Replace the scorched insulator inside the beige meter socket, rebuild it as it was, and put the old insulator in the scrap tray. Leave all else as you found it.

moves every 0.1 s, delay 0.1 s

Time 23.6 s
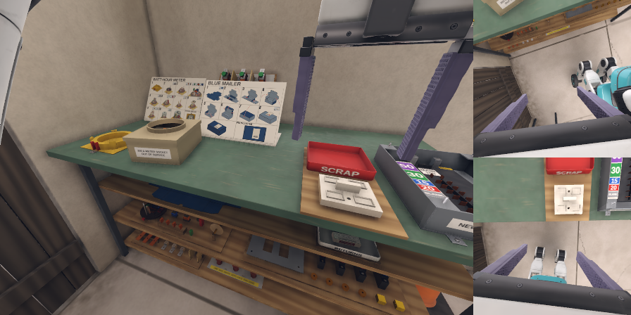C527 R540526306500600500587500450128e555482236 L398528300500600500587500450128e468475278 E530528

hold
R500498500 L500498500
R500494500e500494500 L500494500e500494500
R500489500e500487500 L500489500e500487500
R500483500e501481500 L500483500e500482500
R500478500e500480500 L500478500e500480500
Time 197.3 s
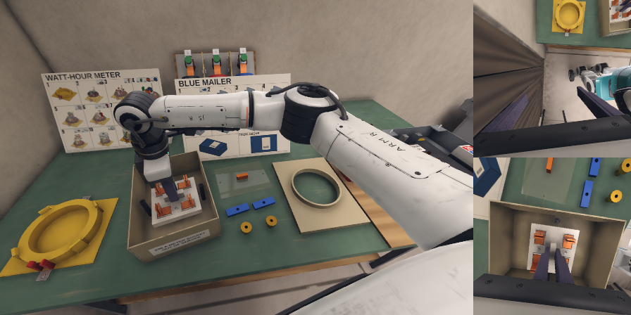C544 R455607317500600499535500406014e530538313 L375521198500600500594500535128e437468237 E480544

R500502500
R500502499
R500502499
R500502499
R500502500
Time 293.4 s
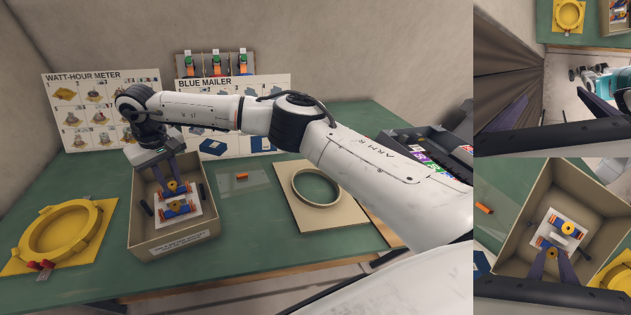C544 R451607326500600500419500441028e525541311 L375521198500600500594500535128e437468237 E480544

R501499501500514500500
R501499500500513500500
R501499500500513500500
R501499500500514500500
R501499501500523500500
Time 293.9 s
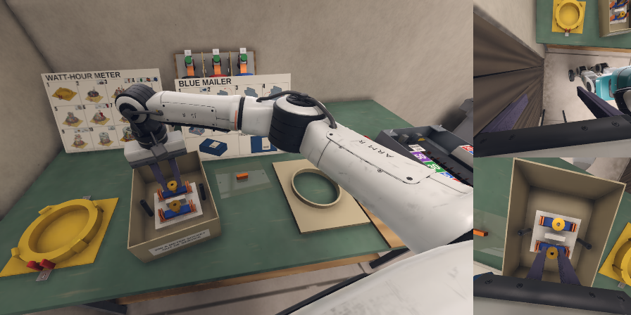C544 R451607326500600500406500465028e525541311 L375521198500600500594500535128e437468237 E480544

R501499501500533500500
R501499500500538499500
R501499500500537499500
R501499500500527500500
R501499500500518499500
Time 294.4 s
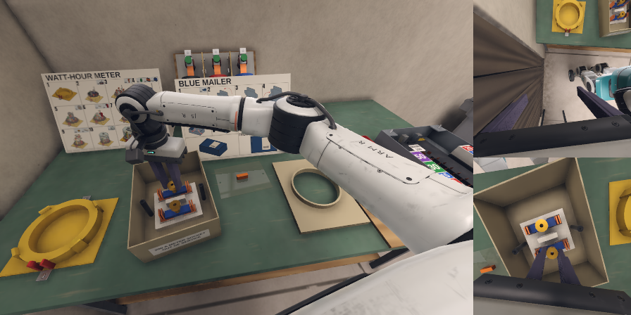C544 R451607326500600500403500525028e525542311 L375521198500600500594500535128e437468237 E480544

R501499500500514499500
R501499500500513500500
R501499500500513500500
R501499500500513499500
R501499500500513499500
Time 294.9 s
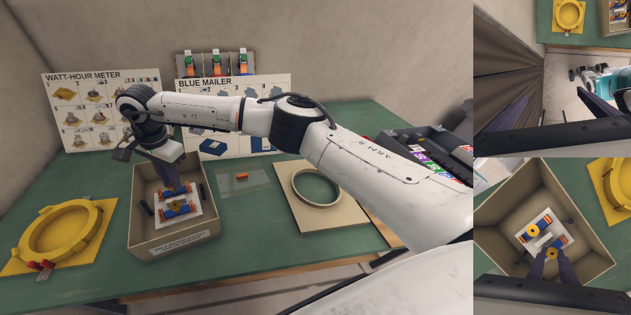C544 R451607326500600500413500549028e525542311 L375521198500600500594500535128e437468237 E480544

R501499500500513500500
R501499500500514500500
R501499500500514499500
R501499501500514499500
R500500500500498500500
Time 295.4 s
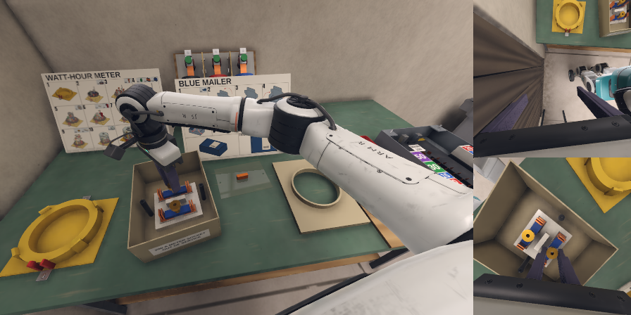C544 R451607326500600500427500568028e525542311 L375521198500600500594500535128e437468237 E480544

R500500500500492500500
hold
hold
hold
R500500499500500500510
R500500499500500500506
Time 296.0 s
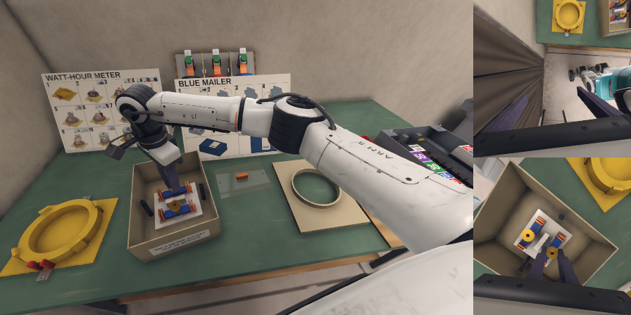C544 R451607326500600500424500565028e525542311 L375521198500600500594500535128e437468237 E480544

hold
hold
R500498501500499500500
R501489501500495500500
R504479501500488500500
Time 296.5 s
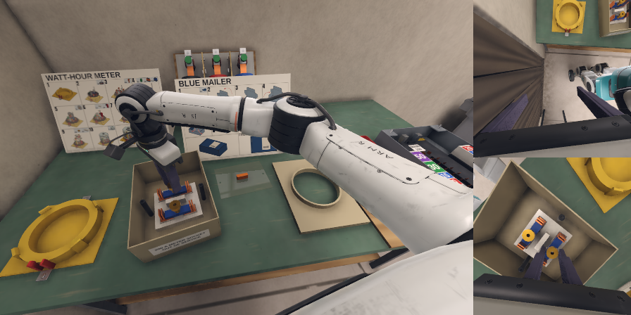C544 R452605326500600500422500562034e525541311 L375521198500600500594500535128e437468237 E480544

R516473506500473500500
R529474512500459500500
R539481515500452500500
R543488516500449500500
R545494517499449500500
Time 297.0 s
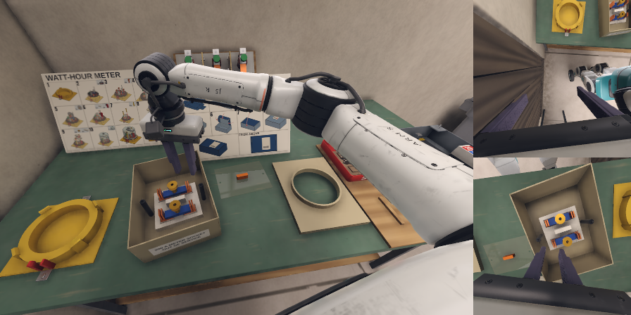C544 R468593332499600501400499492034e541535317 L375521198500600500594500535128e437468237 E480544

R546499518499449499500
R546505518500448499500
R545510517500448500500
R543516516500449500500
R540523515500449499500
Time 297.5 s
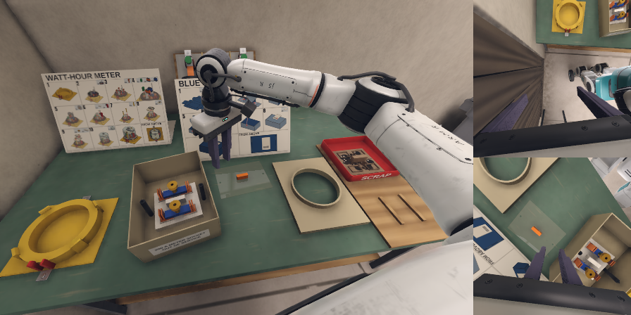C544 R493597342499600500450500413034e564538319 L375521198500600500594500535128e437468237 E480544

R533530513500449499500
R524534510500453500500
R514530506500463500500
R506522502500475500500
R501511500500488500500
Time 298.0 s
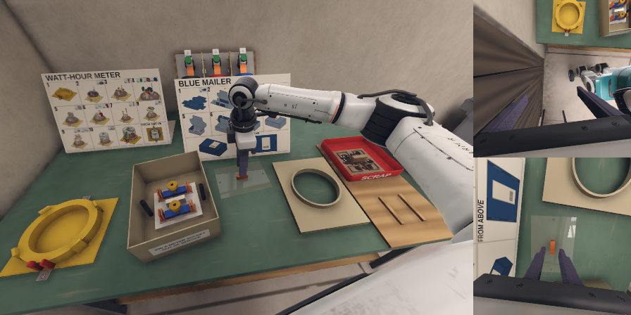C544 R504612346500600500524500403034e573544317 L375521198500600500594500535128e437468237 E480544

R500503500
hold
R500500500500500500500
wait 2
R501507500500500500496
R501513500
R501515500
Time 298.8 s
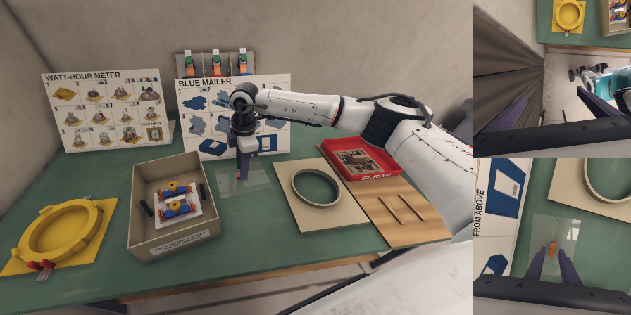C544 R504615346500600500527500404034e574546317 L375521198500600500594500535128e437468237 E480544

R500512500
R500507500
R499504500
hold
R500501500
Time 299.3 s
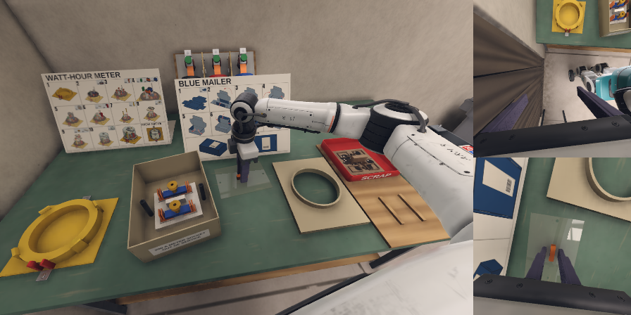C544 R504620346500600500527500404030e573548316 L375521198500600500594500534128e437468237 E480544

hold
hold
R500500500500500500470
hold
hold
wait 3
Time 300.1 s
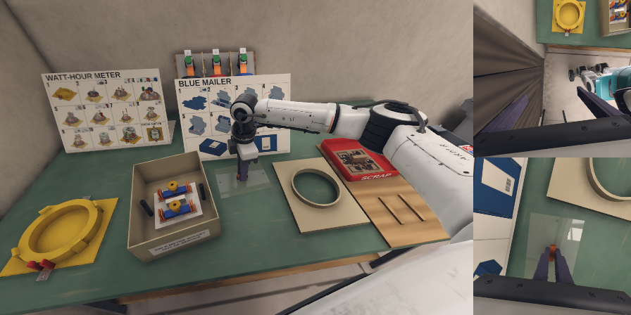C544 R504620346500600500527500404011e573548316 L375521198500600500594500535128e437468237 E480544

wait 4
R500499500
R500492500
R500483500
R500469500
R499457499
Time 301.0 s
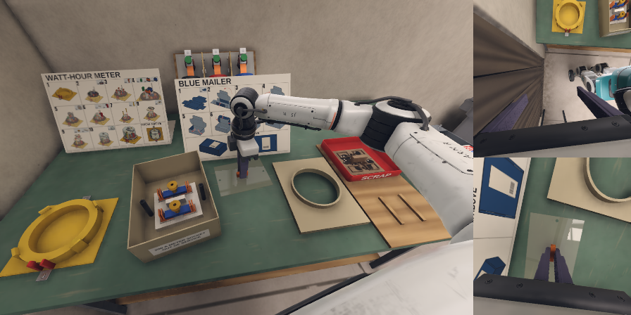C544 R504612346499600500527500404011e574544317 L375521198500600500594500535128e437468237 E480544

R496451497
R491449494
R482453489500499499500
R473458485
R465468480500498500500
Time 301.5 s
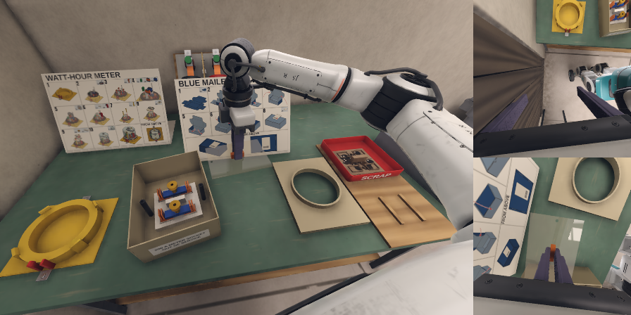C544 R497587341500600500527500404011e567533318 L375521198500600500594500535128e437468237 E480544

R459478477500498500500
R455489474500498500500
R454496473500497500500
R454504473
R455510474500498501500
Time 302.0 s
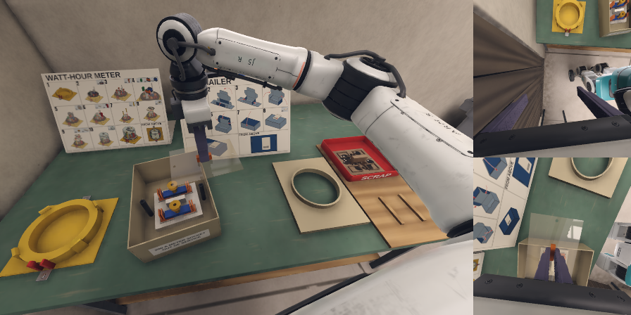C544 R472581327501600500532500405011e545529318 L375521198500600500594500535128e437468237 E480544

R457517475500497501500
R460522478
R472526485500499501500
R484528492500499501500
R494523497
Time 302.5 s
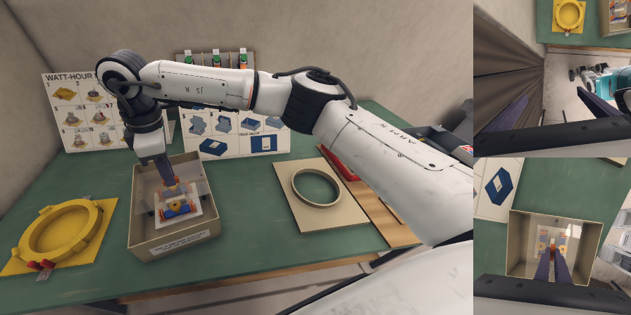C544 R455594317500600500535500406011e529534313 L375521198500600500594500535128e437468237 E480544

R499516499
R500508500
hold
hold
R501502500
R500504501500500501500
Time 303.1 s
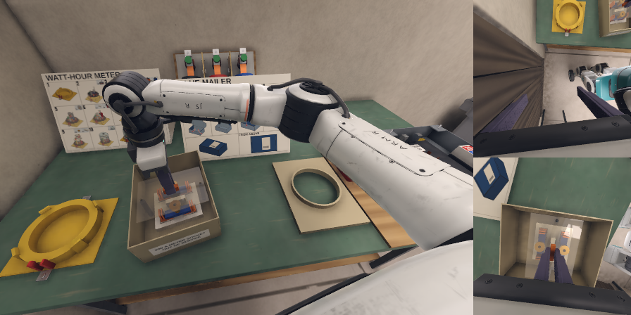C544 R454598317500600500535500406011e529537314 L375521198500600500594500534128e437468237 E480544

R500506501
R500507500
R500506500
hold
hold
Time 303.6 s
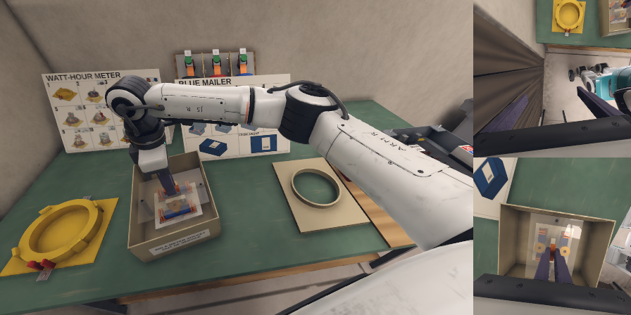C544 R454600318499600500535500406011e529538314 L375521198500600500594500535128e437468238 E480544

R500499500
R500494500
R500493500
hold
hold
hold
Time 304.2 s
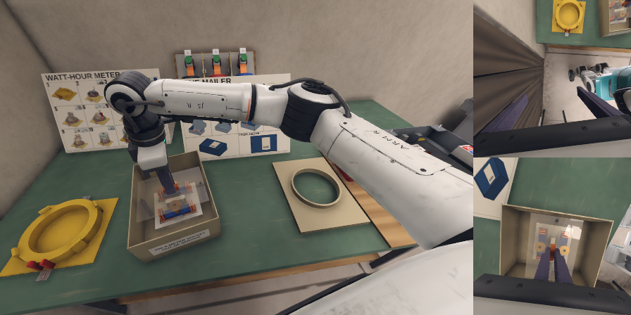C544 R454598317499600500535500406011e530537314 L375521198500600500594500535128e437468237 E480544

R500503500
R500505500
R500507500
R500507500
hold
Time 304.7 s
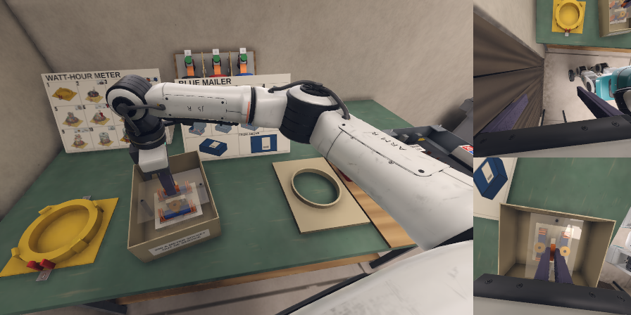C544 R454600317500600500535500406011e530538314 L375521198500600500594500535128e437468238 E480544

R500505500500501501500
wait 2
R500499500
R500494500
R500493500
R500496500
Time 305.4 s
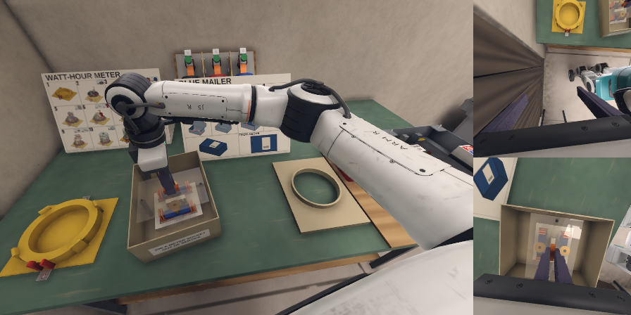C544 R454598317499600500534500406011e530537314 L375521198500600500594500534128e437468237 E480544

hold
hold
R500502500
R500505500
R500507500
R500507500
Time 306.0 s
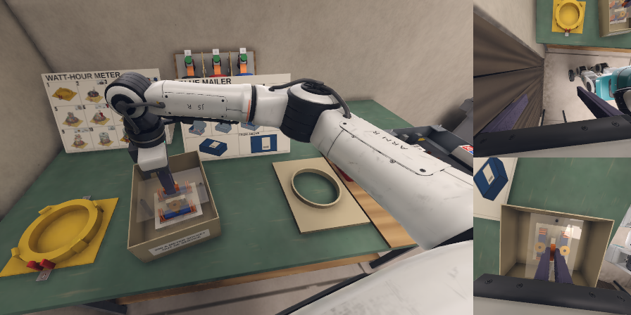C544 R454599317499600500534500406011e530538314 L375521198500600500594500535128e437468237 E480544

R500505500
R500505500
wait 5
R500504501
R501504501
R501504500
R500504499
hold
hold
